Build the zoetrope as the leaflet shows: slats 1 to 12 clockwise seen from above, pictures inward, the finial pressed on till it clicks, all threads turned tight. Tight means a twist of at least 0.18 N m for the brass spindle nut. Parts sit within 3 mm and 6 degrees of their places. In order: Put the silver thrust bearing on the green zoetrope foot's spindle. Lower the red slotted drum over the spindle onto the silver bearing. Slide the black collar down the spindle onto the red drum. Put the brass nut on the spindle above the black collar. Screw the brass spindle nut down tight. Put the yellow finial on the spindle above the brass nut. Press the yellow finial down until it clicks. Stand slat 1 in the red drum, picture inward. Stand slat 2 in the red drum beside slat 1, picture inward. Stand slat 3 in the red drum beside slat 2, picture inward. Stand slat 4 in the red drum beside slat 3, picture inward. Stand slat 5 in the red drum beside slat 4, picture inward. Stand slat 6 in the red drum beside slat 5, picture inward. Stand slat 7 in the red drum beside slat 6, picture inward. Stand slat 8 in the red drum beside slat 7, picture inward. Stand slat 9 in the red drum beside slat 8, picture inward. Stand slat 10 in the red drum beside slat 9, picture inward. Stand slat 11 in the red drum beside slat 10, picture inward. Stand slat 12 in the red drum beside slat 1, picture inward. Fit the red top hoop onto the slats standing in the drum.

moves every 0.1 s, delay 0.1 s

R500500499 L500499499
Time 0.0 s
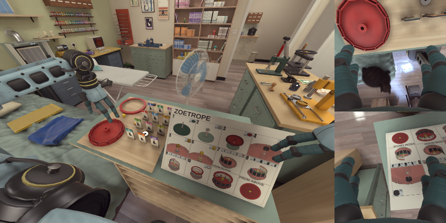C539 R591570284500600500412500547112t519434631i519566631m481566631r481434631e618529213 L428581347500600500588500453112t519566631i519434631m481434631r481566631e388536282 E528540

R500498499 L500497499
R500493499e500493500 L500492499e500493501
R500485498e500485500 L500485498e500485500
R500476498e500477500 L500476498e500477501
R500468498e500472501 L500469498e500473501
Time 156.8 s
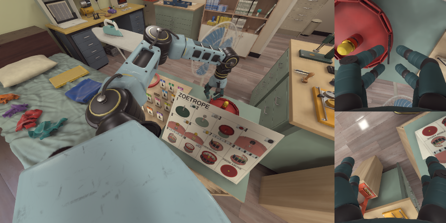C553 R606566233500600500448500585112t519434631i519566631m481566631r481434631e593524159 L565615365502600501405501530018t518517631i519483631m481483631r481517631e490543351 E559554

L468488520500516501500
L459498526500521501500
L453504528499524501500
L451507528500526500500
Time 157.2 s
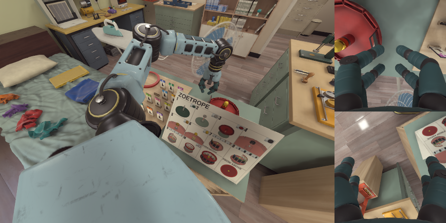C553 R606566233500600500448500585112t519434631i519566631m481566631r481434631e593524159 L555610371501600501411501545018t518517631i519483631m481483631r481517631e482542352 E559554

L450507525500527500500
L450507521500527501500
L451506516500527501500
L451506512500526501500
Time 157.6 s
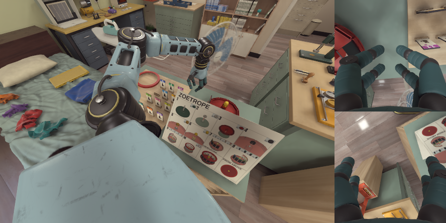C553 R606566233500600500448500585112t519434631i519566631m481566631r481434631e593524159 L541613379502600500427501569018t518517631i519483631m481483631r481517631e470544353 E559554

L452506509500526501500
L452506507500526501500
L452506504500527501500
L452506501500527500500
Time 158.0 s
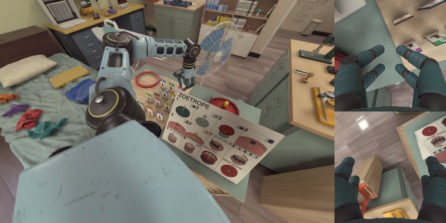C553 R606566233500600500448500585112t519434631i519566631m481566631r481434631e593524159 L526615382501600499449501586018t518517631i519483631m481483631r481517631e458547351 E559554

L453506496500527500500
L454506492500527500500
L454506487500526501500
L455506483500526501500e461513477
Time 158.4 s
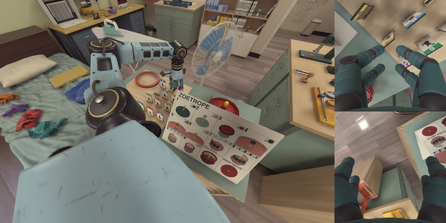C553 R606566233500600500448500585112t519434631i519566631m481566631r481434631e593524159 L512617381501600499476501597018t518517631i519483631m481483631r481517631e445550347 E559554

L455507480500526501500e461515475
L456507477500527500500e462516472
L456507474500527500500e462516468
L456507470500527500500e462514464
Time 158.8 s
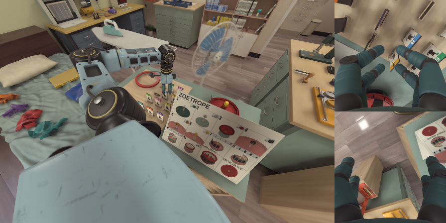C553 R606566233500600500448500585112t519434631i519566631m481566631r481434631e594524159 L498619376501600500504500600018t518517631i519483631m481483631r481517631e433554340 E559554

L457507466500527501500e463512461
L457507462500526501500e465511457
L458507459500526501500
L461506459500525501500
